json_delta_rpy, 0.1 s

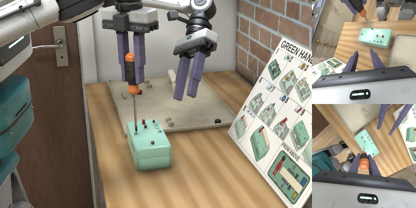R 393 87 215, 0 0 -100, 88 -48 0, 29. L 517 156 146, -20 -62 -75, -62 68 -40, 46. Base. Camera 529 -1031 574, -7 93 -36, 100 6 -3

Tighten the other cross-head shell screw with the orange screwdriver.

{"right": {"rotation": {"roll": 0.0, "pitch": 0.0, "yaw": 12.4}, "grip": 0.01}}
